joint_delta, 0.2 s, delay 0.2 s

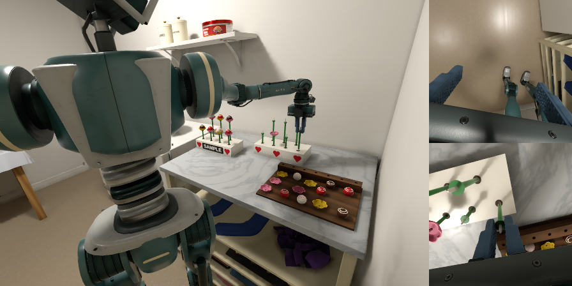R joints 71 40 94 69 -74 -91 -46, 180 -739 169, -2 -3 -100, -89 -46 3, 14. L joints 82 58 -74 97 -93 100 -142, 473 317 269, 0 0 -100, 0 -100 0, 110. Torso joints 488. Base. Camera -513 -33 508, 87 -32 -38, -38 -92 -8

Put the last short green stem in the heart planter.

R489502513488502507506494 B500500500
